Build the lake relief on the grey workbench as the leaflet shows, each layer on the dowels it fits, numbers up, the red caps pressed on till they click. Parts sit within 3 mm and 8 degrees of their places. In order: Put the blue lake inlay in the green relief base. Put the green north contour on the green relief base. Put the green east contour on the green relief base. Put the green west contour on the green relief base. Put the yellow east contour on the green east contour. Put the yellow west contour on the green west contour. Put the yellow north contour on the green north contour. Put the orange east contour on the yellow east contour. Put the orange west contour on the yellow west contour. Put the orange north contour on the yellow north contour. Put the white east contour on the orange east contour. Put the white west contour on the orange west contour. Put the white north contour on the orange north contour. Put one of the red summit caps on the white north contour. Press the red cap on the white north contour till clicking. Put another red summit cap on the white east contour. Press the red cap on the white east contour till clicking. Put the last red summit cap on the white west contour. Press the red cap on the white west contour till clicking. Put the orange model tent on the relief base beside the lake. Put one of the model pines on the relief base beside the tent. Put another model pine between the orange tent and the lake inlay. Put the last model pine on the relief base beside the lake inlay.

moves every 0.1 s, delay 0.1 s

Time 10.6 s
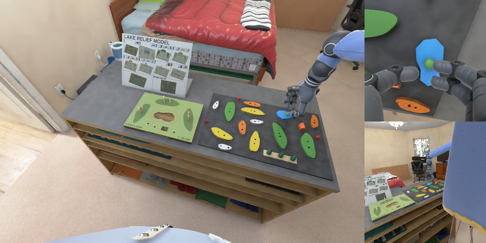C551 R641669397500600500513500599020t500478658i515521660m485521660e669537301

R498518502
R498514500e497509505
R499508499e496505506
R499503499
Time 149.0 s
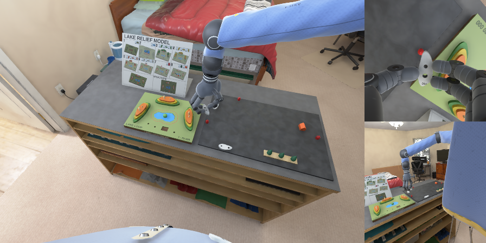C551 R526655391500600500404500472018t500479659i515520660m485520660e614527346

R458507500500518500500
R471510500501513500500
R483511500501507500500
R494507500500503501500
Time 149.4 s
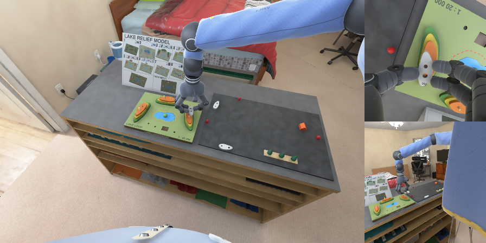C552 R510658392500600500400500497018t500479659i515520660m485520660e602532352

hold
hold
R499499498501500500500
R498499499
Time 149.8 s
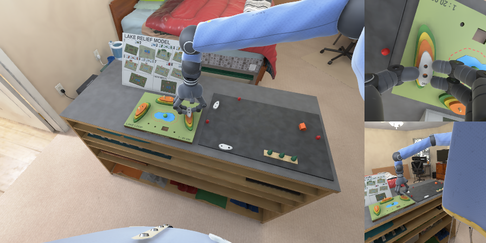C551 R508660392499600500400499500018t500479659i515520660m485520660e601534353

hold
R499499500
R500500499501501499500
R501502499501503499500
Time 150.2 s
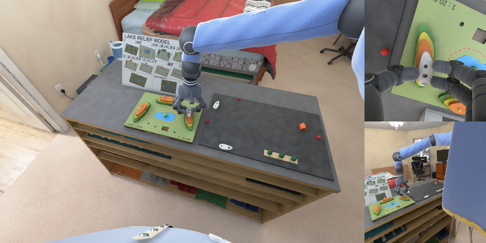C551 R508660392499600500400499500018t500479659i515520660m485520660e601534353

R500504499
R500505499
R499505499
R499505499
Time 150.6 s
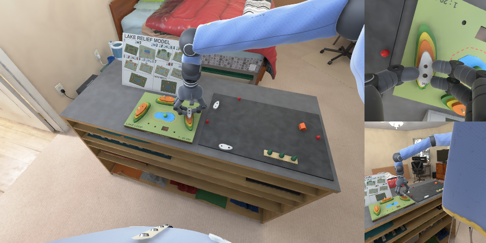C551 R509661392500600501400500503018t500479659i515520660m485520660e601535353

R498505499
R498505499
R499505499
R499504499501500500500
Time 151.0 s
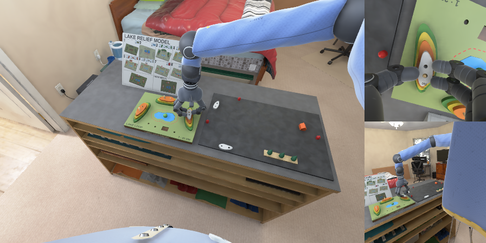C551 R509664392500600501400500503018t500479659i515520660m485520660e601537353

R499502499
hold
Rt500505497i500496499m500495498
hold
Rt500504498i500497499m500496498
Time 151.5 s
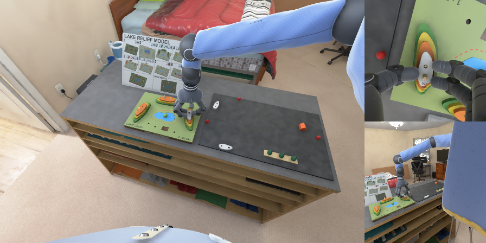C551 R509666392500600502400500503018t500479659i515520660m485520660e601538353

Rt500501500i500499500m500499500
Rt500499500i500501500m500501500
Rt500498500i500502500m500502500
Rt500497500i500503500m500503500
Rt500498500m500502500
R499497499
R502490501500501500500
R507482505500503500500
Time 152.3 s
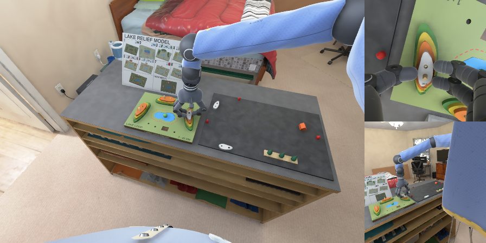C551 R509666392500600502400500503024t500476659i515522660m485522660e601538353

R521480514500507500500e513489494
R535483523499512500500e521490491
R544489529499515500500
R545495531499516500500
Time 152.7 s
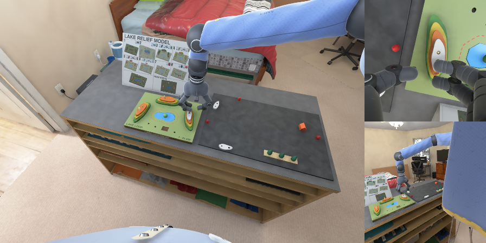C551 R518659397500600501401500513024t500476659i515522660m485522660e607534351

R545500530500516500500
R544502530500515500500
R541509527500514499500e513510495
R536516524500513499500e507512498
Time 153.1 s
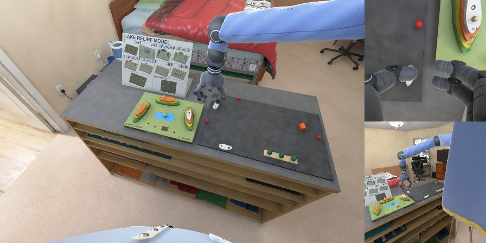C551 R535658409500600500405500532024t500476659i515522660m485522660e616536347

R522518515500510500500
R509516506501506500500
R501509500
R498502499
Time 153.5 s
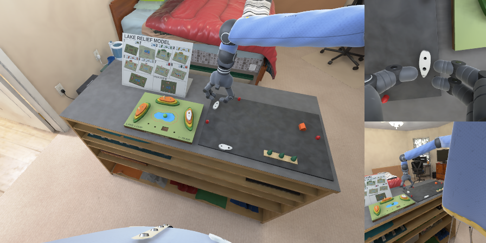C552 R548666417499600499412500548024t500476659i515522660m485522660e619541346

hold
hold
R499505499
R500512499
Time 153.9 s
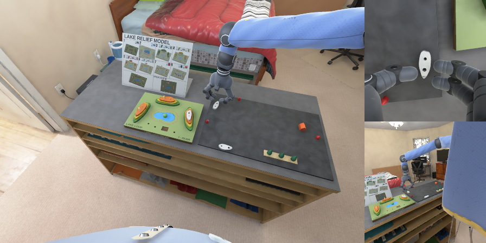C551 R548667417500600500413500549024t500476659i515522660m485522660e619541346

R499518499
R499518499500499499500
R499515498
R498509498500500500500
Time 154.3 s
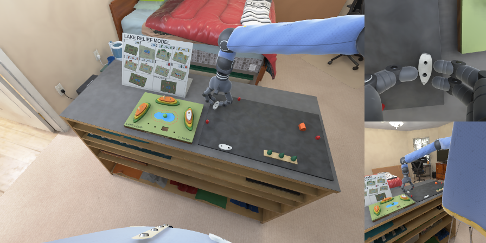C552 R548674417500600500412500548024t500476659i515522660m485522660e618546347

R498504499
hold
hold
hold
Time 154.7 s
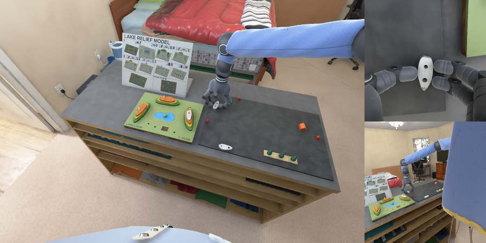C551 R548677417500600500412500548024t500476659i515522660m485522660e618548347

R499498499t500506500i500495500m500495500
hold
Ri500495500m500495500
Rt500500499i500499499m500499499
Rt500502498i500498498m500498498
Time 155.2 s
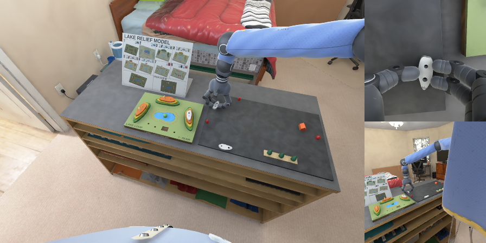C551 R548676417500600500412500548018t500479659i515520661m485520661e618548347

hold
Rt500504498i500497499m500497499
hold
Rm500496499
Rt500505498i500496499
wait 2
R499492499
R498485499500498500500
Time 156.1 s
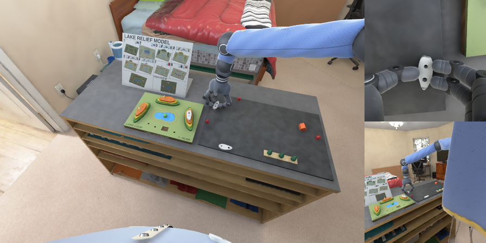C551 R548677417500600500412500548018t500479659i515520660m485520660e618548347

R497478499500492500500e496484501
R495477498500485499500
R492476498500481499500
R489478498500481500500
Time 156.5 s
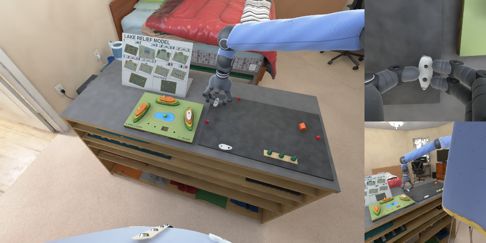C552 R547669417500600500407500538018t500479659i515520660m485520660e617541346

R486479498500481500500
R484481497499481500500
R482484497499481500500
R480486497500481500500e484486505
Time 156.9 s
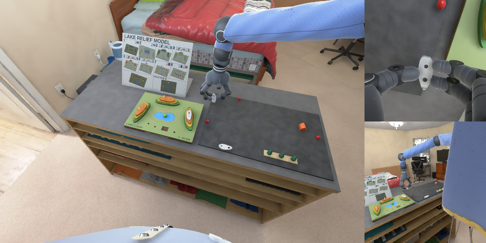C551 R542661416500600500401500510018t500479659i515520660m485520660e614534347

R478489496500480500500
R476489496500480500500
R476492496500481500500
R476494497500481500500
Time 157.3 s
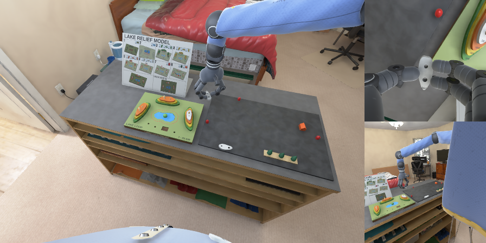C551 R533656415500600500402500481018t500479659i515520660m485520660e608528349

R477495496500481500500
R476496496500481500500
R475497496500481500500
R475498496500481500500
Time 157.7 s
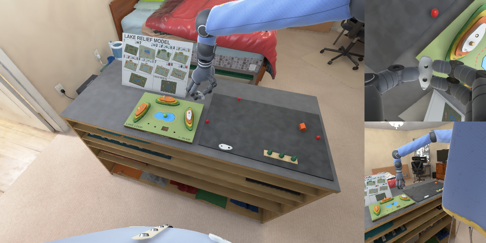C552 R524654414500600500411500455018t500479659i515520660m485520660e601525351

R475499496500481500500e479494505
R475499496500481500500
R475499496500481500500
R476499496501481500500
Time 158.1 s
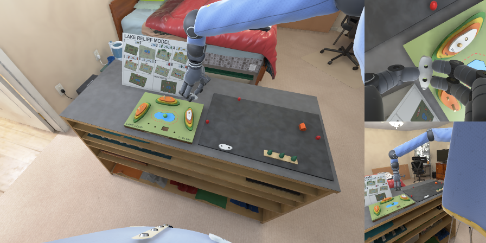C552 R514654413501600500427500432018t500479659i515520660m485520660e592522353

R476499497501480500500
R475498496500480500500
R475499496500481500500
R475499496500481500500
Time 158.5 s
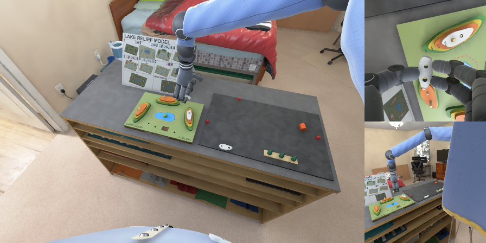C552 R504654412501600500450500413018t500479659i515520660m485520660e583520355

R476499496500481500500e476496503
R476499496500481500500e476494502
R476499496500481500500e476496502
R475499496500481501500i500495498m500495498e476497502
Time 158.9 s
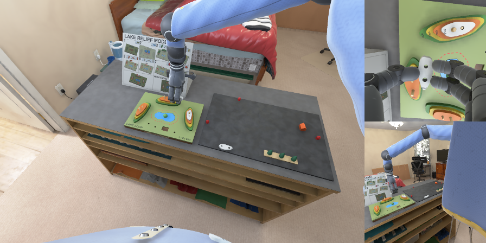C552 R494655411501600500476500403018t500479659i515520660m485520660e574517356

R476499496500481500500e476497501
R476499496501481500500
R475499496501480500500
R476498496500481500500
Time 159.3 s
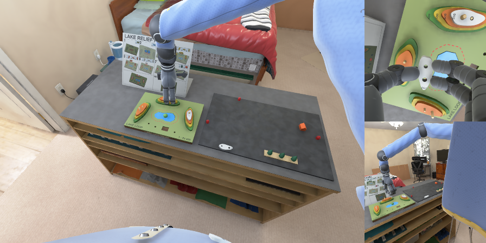C552 R484654410501600500504500400018t500479659i515519660m485519660e564515356

R475499496500481500500
R476499496500481500500
R476499496500481500500
R476499496500481501500e479505501
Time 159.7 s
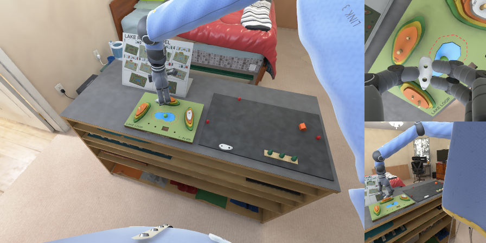C551 R475654409501600500529500404018t500479659i515519660m485519660e554513356

R475500496500480501500e483510502
R476500496500480500500e482512502
R476501496501481500500e483513502
R476501496501481500500e483511501
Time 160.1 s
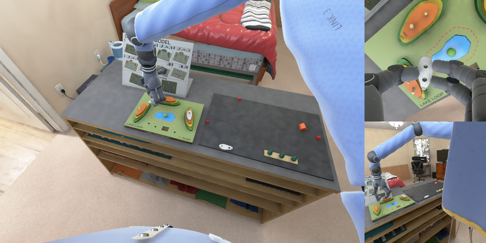C551 R465655408500600500555500417018t500479659i515519660m485519660e546515356

R476501496500481500500e481512501
R477501496500481500500e483516502
R477503496500481500500e481515501
R478506496500482500500e481514500
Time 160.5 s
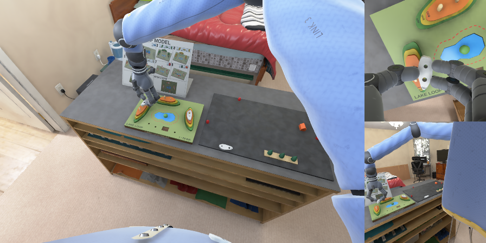C551 R454656406501600500579500438018t500479659i515519660m485519660e539520357

R484508497501486500500e487516501
R491510498501491500500e494517502
R497506499500495501500e498511502
R499501499e499505501
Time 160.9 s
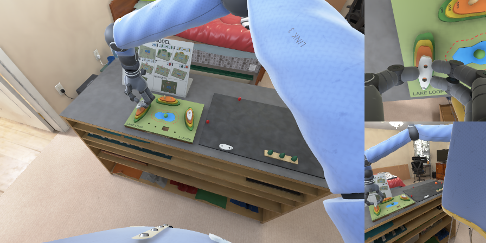C551 R448659405501600500590499456018t500479659i515519660m485519660e533525357

Re500504501
hold
hold
R500500498501500500500
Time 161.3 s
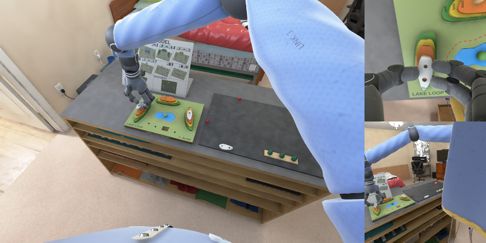C552 R447660405500600500591500458018t500479659i515519660m485519660e533526357

R500501498502500500500
R500503498
R500504499
R500505499
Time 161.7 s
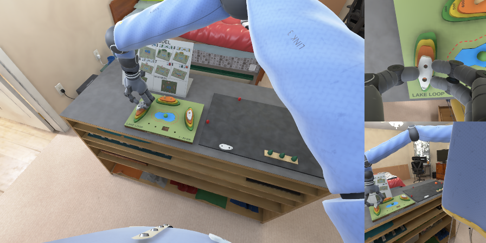C551 R447661405500600502591501458018t500479659i515519660m485519660e534526357

R500505499
R500505499e500511502
R500505499e503515503
R501505499e503516503
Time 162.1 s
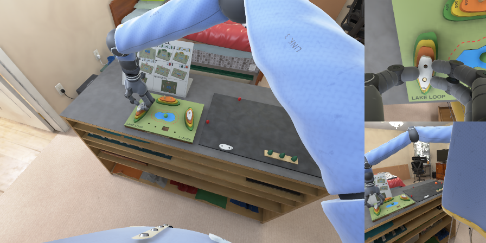C551 R447664405500600502591501458018t500479659i515519660m485519660e534528358

R500504499e501513502
Re499509501
hold
hold
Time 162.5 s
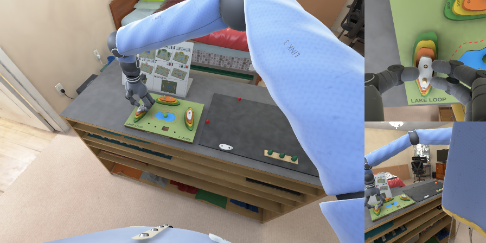C552 R447665405500600502591501458018t500479659i515519660m485519660e535532358

hold
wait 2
R501499498
hold
R501499499
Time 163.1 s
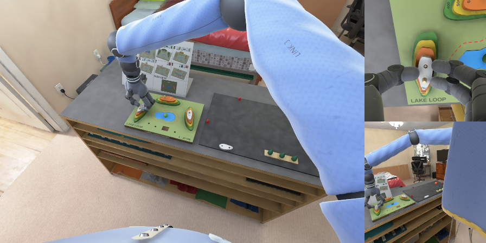C552 R447665405500600502591501458018t500479659i515519660m485519660e535532358

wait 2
Rt500503499i500498499m500498499
Rt500501500i500499500m500499500
Rt500498500i500502500m500502500
Rt500497500i500503500m500503500
Rt500496500i500504500m500504500
hold
Rt500499500
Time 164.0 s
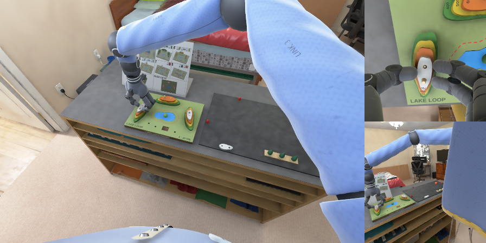C552 R447665405500600502591501458024t500475659i515522660m485522660e535532358

hold
R502494498500501500500
R505486496500502500500
R516481491500506500500t500501499
R531483482500512500500
